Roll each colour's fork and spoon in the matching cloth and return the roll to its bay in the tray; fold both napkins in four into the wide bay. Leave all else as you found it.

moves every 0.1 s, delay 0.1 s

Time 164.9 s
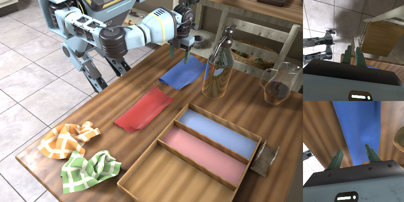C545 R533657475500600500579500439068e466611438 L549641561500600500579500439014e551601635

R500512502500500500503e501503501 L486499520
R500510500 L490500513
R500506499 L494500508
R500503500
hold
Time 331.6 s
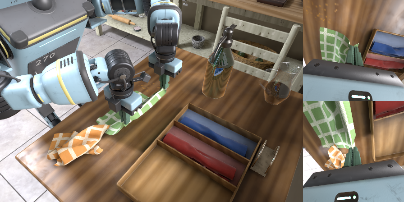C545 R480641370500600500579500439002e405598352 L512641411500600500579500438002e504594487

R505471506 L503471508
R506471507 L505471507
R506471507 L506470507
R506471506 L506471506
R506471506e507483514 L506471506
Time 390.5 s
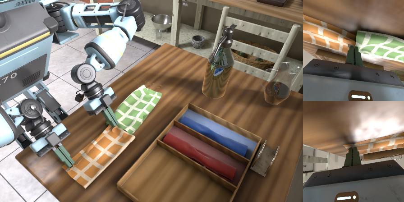C545 R434669345556571457560500580001e363607306 L466665382543584467553506584002e481597464

hold
hold
hold
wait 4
R499499502 L498500501
R496499504 L496500503
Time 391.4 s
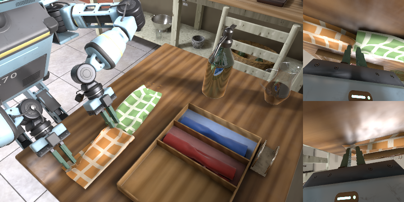C545 R434669345556571457560500580015e363607306 L466665382543584467553506585016e481597464

R493499506 L493499506
R490499507 L491498507
R489496508 L489496508
R489492508 L489492508
R491487507e500498501 L490487507e498489501
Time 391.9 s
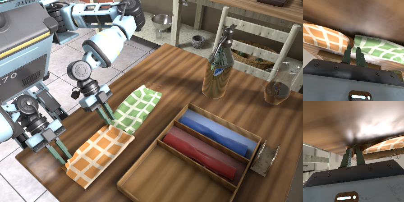C545 R430668348556571457560500580015e364607307 L461664386543584467553506584016e481596464

R493483505e500488501 L493483506
R495482503e499486500 L495482504
R497482503e499489501 L497482502
R499487501e498492499 L499487501
R500494500e500494501 L500494500
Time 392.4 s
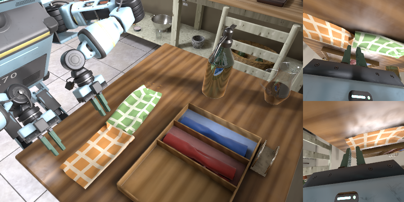C545 R427658351556571457560500580015e363602307 L458654388543584467553506584016e481590466

R500500500500500500500e500499500
hold
R500500500
L501500501500499500500
R500500500502501500500 L502500502500498501500
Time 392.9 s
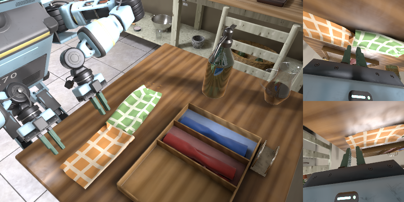C545 R426658351556571457560500580015e363600307 L458654388543584467553506585016e480589466

R501500499504503501503 L503499503500497503500
R502500498506505503500 L505499506501495505500
R502500497508507504500 L507500509501493507503
R503499496510509505500 L510500511501491509500
R503499496512510505503 L511499513501490510500
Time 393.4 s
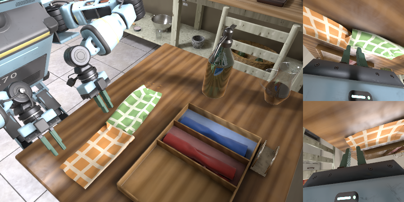C545 R427658350549578461567495574018e362600306 L461654392538588472544510589019e481590470

R503500496513511505500 L511499514501490510500
R503500496513511506500 L511499513501489510504
R504499497513510506500 L511499513501489511500
R504499496513510506504 L511499513502489511500
R503499496512511506500 L511499513502489510500e500499516
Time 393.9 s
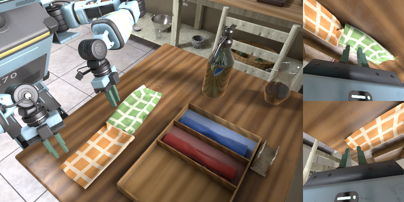C545 R429657348533591473582487556025e360602305 L467653399524595480522515596023e482592480

R503499497512511505500 L511499513501489510504
R503498497513510505500 L511498514501489511500
R504498497513511506503 L511498514502489511500
R504498497512511506500 L511499513502489511500
R504498498513510505500 L511499512501489510504
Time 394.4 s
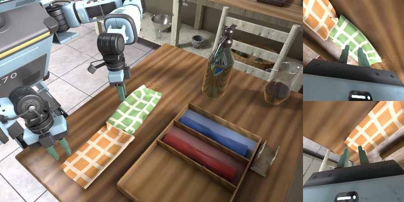C545 R431656346518598491593486534028e359604305 L473652406508599487498514599027e482594489

R504499498513511505500 L511498513501490510500
R504499497512511505504e500502500 L511499513501489510500
R505500497511511505500 L512501514501488510500
R505501497509513503500 L513502514500487508500
R505503497507515502500 L514504514499485506500
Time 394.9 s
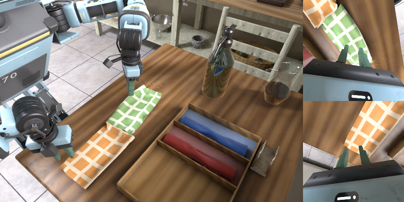C545 R434656344509599511599490511032e360606305 L480652414491599488474510596031e482597497

R506504496506516501500 L514505515499483506500
R506505496506516500500 L514506515499483506500
R506506496506516500500 L515506515498483505500
R506505495505516501500 L515506515498483505500
R506505496505516501500e498502499 L515506515499484505500
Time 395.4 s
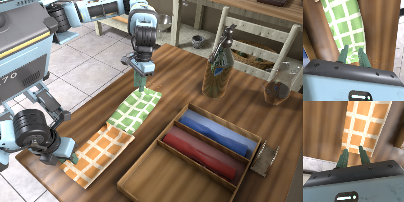C545 R437658342512597520597493479032e359609304 L488655422485597481444508583031e480600507

R506505496506515500500e498502499 L515506515499484505500e496502515
R506505496506515500500 L515506515498484505500e494501515
R506505496506515501500 L515506514498484505500
R506505496505514501500 L514506513499485505500
R505504497504511500500 L511505511499488504500
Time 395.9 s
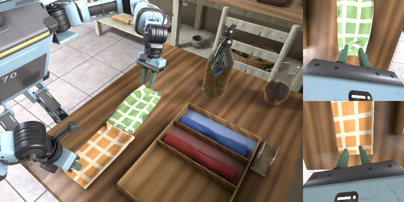C545 R441661340517595526587498451032e357611304 L496658430483595473421503561031e476603515

R503502498502508500500 L508503508499492502500
R502501498501505500500 L505502505500495501500
R501501499501503500500 L503501502500497501500
hold
hold
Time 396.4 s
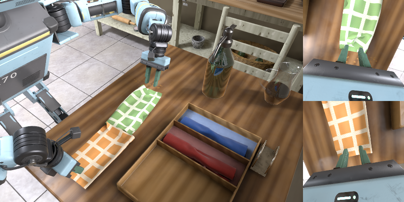C545 R442662339520594528581501441032e357613304 L500659433482594470414500551031e475604519

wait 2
R500501500 L499502499500500500503
R500503499 L499504498
R499505498 L499505498
R498506497 L499507498
R498507497 L499509497
